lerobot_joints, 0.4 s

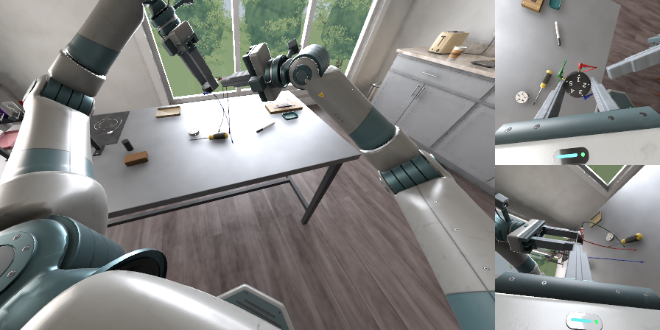R joints 78 0 -57 93 -112 51 -102, 602 315 1203, 20 93 -31, 27 -35 -89, 0. L joints 92 61 -55 93 102 -101 13, 618 393 1178, 27 -36 -89, -43 -87 22, 60. Torso joints 669. Camera 130 35 1395, 63 28 -72, 40 -92 0
{"right_j1.pos": 77.7, "right_j2.pos": 0.1, "right_j3.pos": -57.3, "right_j4.pos": 93.1, "right_j5.pos": -112.2, "right_j6.pos": 50.7, "right_j7.pos": -101.7, "right_grip.pos": 0, "left_j1.pos": 92.2, "left_j2.pos": 61.4, "left_j3.pos": -55.4, "left_j4.pos": 92.9, "left_j5.pos": 102.2, "left_j6.pos": -100.7, "left_j7.pos": 13.1, "left_grip.pos": 46, "t1.pos": 668.5}

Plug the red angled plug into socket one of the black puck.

{"right_j1.pos": 78.0, "right_j2.pos": 0.1, "right_j3.pos": -57.2, "right_j4.pos": 92.6, "right_j5.pos": -111.6, "right_j6.pos": 50.7, "right_j7.pos": -102.3, "right_grip.pos": 0, "left_j1.pos": 91.1, "left_j2.pos": 60.8, "left_j3.pos": -53.4, "left_j4.pos": 93.0, "left_j5.pos": 101.6, "left_j6.pos": -101.7, "left_j7.pos": -35.7, "left_grip.pos": 39, "t1.pos": 666.7}
